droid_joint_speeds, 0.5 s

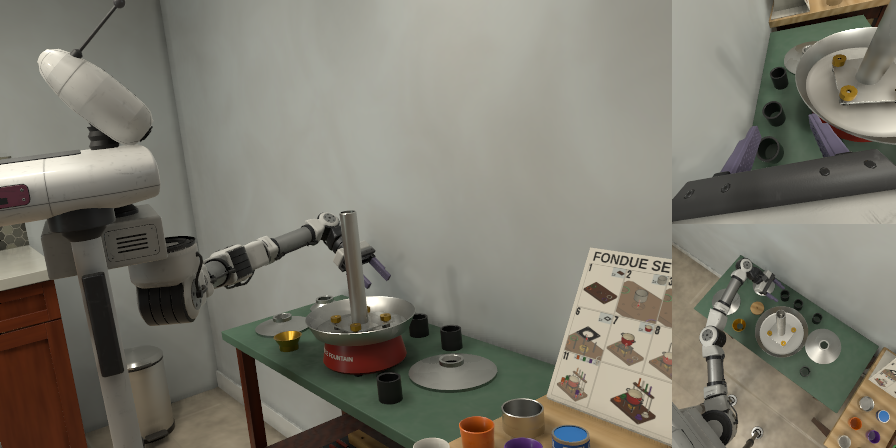R joints -64 83 76 43 52 92 87, 813 316 151, 31 -73 -61, -92 -38 -1, 68. Torso joints 565. Base. Camera 124 -1309 652, 34 92 -19, 93 -36 -11

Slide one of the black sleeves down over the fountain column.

[-0.12, -0.21, 0.05, 0.18, 0.12, -0.62, -0.30, 0.38, 0.000, 0.000, 0.000, 0.000]
